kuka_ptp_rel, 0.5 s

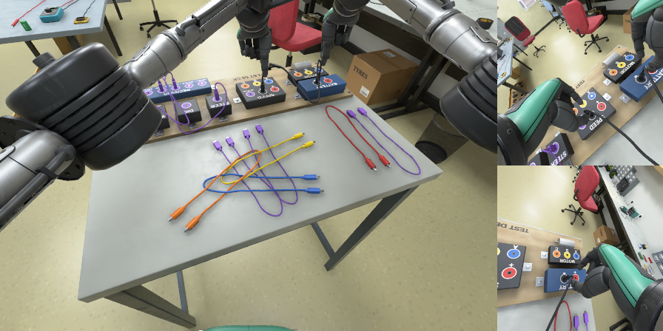R joints 100 14 -73 32 58 -66 29, 776 -203 124, -1 -1 -100, 98 -18 -1, 13, tips 15 27 124, 15 67 125, 7 43 72, -10 41 64, -21 39 60. L joints 96 -8 -63 28 46 -65 43, 740 -41 112, 0 -16 -99, -100 -8 1, 14, tips 15 -27 125, 15 -67 125, 6 -44 73, -10 -40 66, -22 -39 58. Torso joints 199. Base. Head 0 40. Camera 162 0 401, 64 0 -77, 0 -100 0

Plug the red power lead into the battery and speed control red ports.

R: PTP_REL {A1 0.13, A2 24.75, A3 -1.42, A4 41.32, A5 4.57, A6 -1.56, A7 -3.16}
R: SET_middle({middle_x 0.1, middle_y -0.2, middle_z 1.4})
R: SET_ring({ring_x 0.0, ring_y 0.0, ring_z 1.6})
L: PTP_REL {A1 -1.17, A2 21.24, A3 -5.98, A4 37.00, A5 0.42, A6 -7.58, A7 -3.39}
L: GRIP(13.0)
L: SET_little({little_x -0.1, little_y -0.2, little_z 1.9})
